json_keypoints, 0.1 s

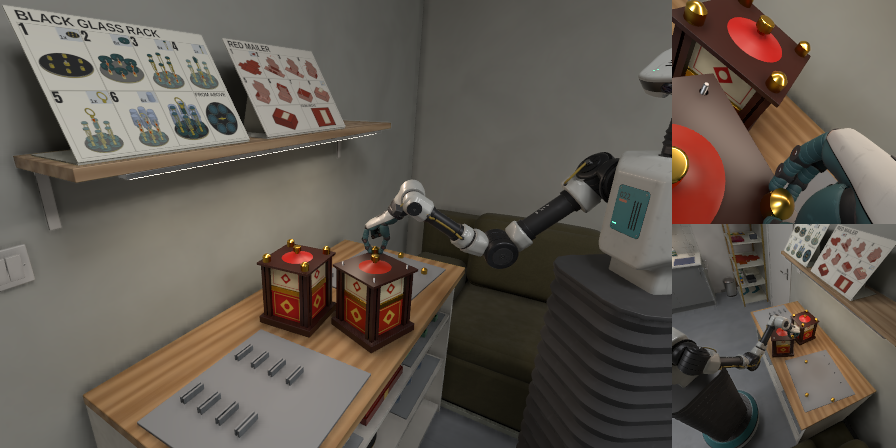R 592 -354 236, -1 1 -100, 89 -45 -1, 17, tips 15 31 124, 24 64 125, 6 63 125, -10 43 56, -22 42 51. Base. Camera 790 782 724, -5 -94 -33, -100 6 0
{"arm": {"points": [592.2, -354.8, 356.4, 574.8, -345.2, 236.6, 608.2, -362.1, 236.2], "thumb": [15.1, 31.2, 123.9], "index": [23.8, 64.4, 125.2], "middle": [6.0, 63.0, 124.9], "ring": [-9.8, 42.6, 55.9], "little": [-21.9, 41.8, 50.6]}, "base": [0.0, 0.0, 0.000]}

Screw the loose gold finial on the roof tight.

{"arm": {"points": [593.0, -353.9, 357.6, 585.9, -344.2, 237.7, 598.6, -362.7, 237.5], "thumb": [17.7, 44.2, 120.0], "index": [22.6, 57.1, 123.1], "middle": [6.4, 56.0, 122.2], "ring": [-9.9, 42.7, 55.8], "little": [-21.6, 41.8, 50.6]}, "base": [0.0, 0.1, 0.001]}
